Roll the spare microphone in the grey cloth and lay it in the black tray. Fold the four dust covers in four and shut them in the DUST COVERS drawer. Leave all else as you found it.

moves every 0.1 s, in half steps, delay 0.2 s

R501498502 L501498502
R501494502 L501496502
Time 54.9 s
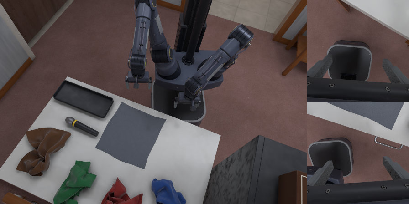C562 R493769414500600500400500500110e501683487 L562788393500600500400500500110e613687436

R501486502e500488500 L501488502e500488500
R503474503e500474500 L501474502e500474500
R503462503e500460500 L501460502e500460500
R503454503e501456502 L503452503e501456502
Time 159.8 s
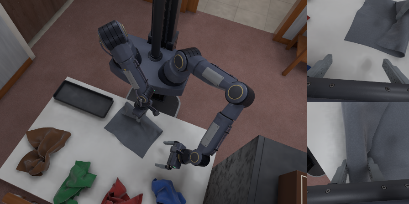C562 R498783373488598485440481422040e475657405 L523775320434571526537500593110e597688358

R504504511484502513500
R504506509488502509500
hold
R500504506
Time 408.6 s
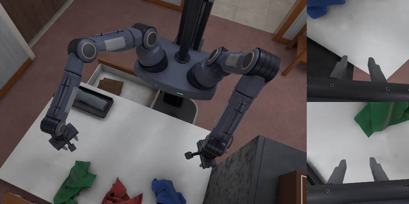C562 R416760324501600500439500421051e441675393 L566752307500600500486500599044e593638356

R505532464499462503500
R505520479498478501500
R500506494
R499498503500500500500
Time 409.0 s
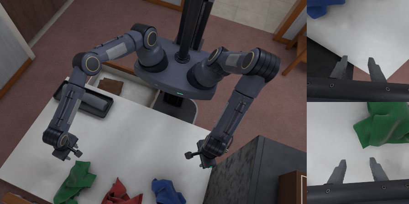C562 R417767316500600500462500408051e444685387 L566752307500600500486500599044e593638356

R501498502
hold
hold
R503502501500514500500
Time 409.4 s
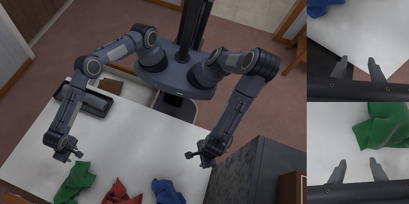C562 R417767316500600500463500407051e444686386 L567752307500600500486500599044e593638356

R504504499500528500497
R504506499500536500500
R503506497500536500500
R503508497498538501500
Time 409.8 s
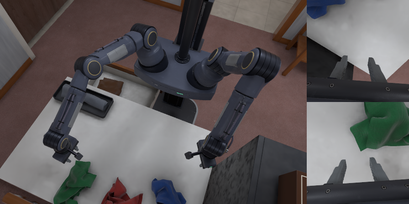C562 R417768315500600500452500413051e445686385 L567752307500600500486500599044e593638356

R503508497498536501500
R504508499500536500500
R503508497500538500500
R501510497500536500500
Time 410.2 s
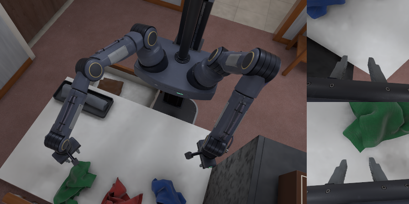C562 R417770314500600500430500428048e446688384 L567752307500600500486500599044e593638356

R499510498500536500500
R502510499500536500500
R502510499500536500497
R500510500500536500500
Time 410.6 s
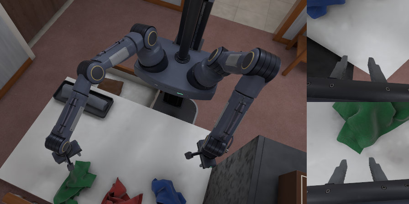C562 R417772313500600500414500449048e447690383 L567752307500600500486500599044e593638356

R500512500500536500500
R500512500500534500500
R502514499500534500500
R500514500500534500500
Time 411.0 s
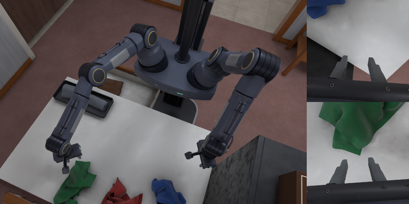C562 R417775313500600500404500473045e448693381 L567752307500600500486500599044e593638356

R500514500498534501500
R500518500500534500500
R500516500500530500500
R503510501500520500500
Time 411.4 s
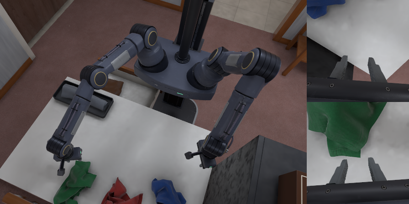C562 R417778312500600500400500497045e449697380 L567752307500600500486500599044e593638356

hold
hold
hold
R501498502
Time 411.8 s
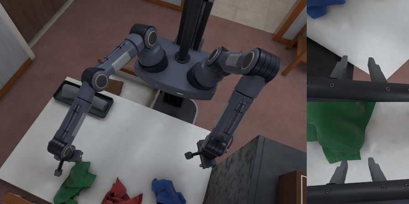C562 R417780312500600500400500509045e449698380 L567752307500600500486500599044e593638356

hold
R501506502
R500520500
R500528500
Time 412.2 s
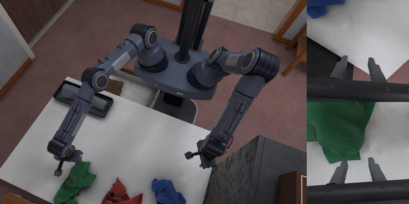C562 R417780312500600500400500508045e449699380 L567752307500600500486500599044e593638356

R502524499
R501516502
R501512502
R501510504
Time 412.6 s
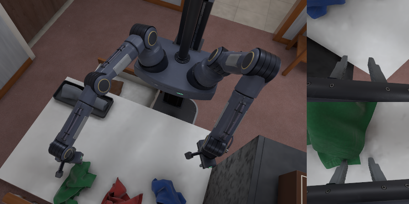C562 R417785311500600500400500508045e451705378 L567752307500600500486500599044e593638356

R503506503
hold
hold
R504504505500500500496
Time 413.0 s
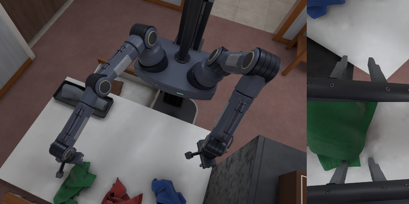C562 R417787311500600500400500508044e452707378 L567752307500600500486500599044e593638356

R506504504500500500492
R508504503
R508504503501500502488
R506504504501500502500
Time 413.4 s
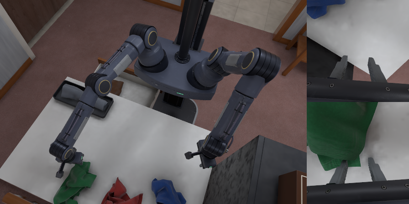C562 R417787311501600500400501508036e451706378 L567752307500600500486500599044e593638356

R506504504501500502496
R508504503
R506504504500500500495
R508504503
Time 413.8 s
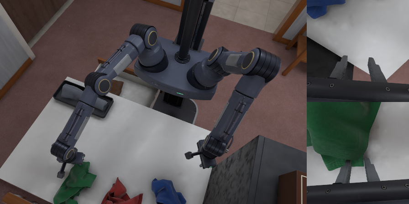C562 R418787311500600500400500509028e451704378 L567752307500600500486500599044e593638356

R506504504500500500497
R509504505
R508504503501500502495
R508504503
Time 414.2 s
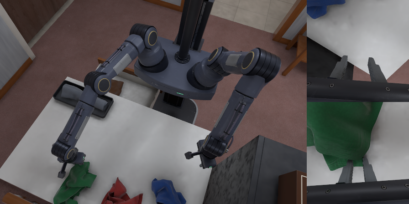C562 R419787311500600499400500509020e451703379 L567752307500600500486500599044e593638356

R508504503502500499496
R508504503
R508504503500500500494
R510504505500500500494
